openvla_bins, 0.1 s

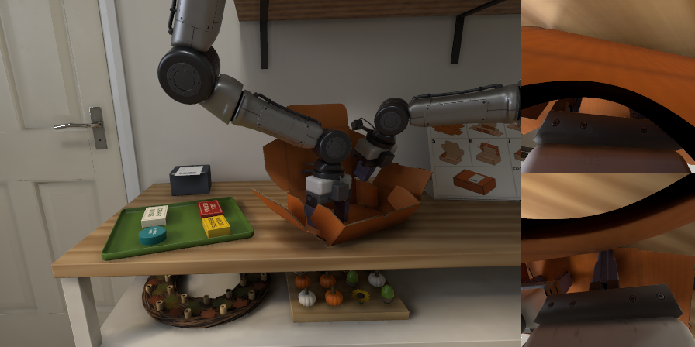R 274 1 775, -19 78 60, 88 -14 46, 0. L 158 105 678, 3 97 25, 88 -14 45, 69. Base. Camera 288, -3 -97 -25

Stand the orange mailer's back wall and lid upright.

128 128 128 128 128 128 0 128 128 128 128 128 128 189 128 128 128
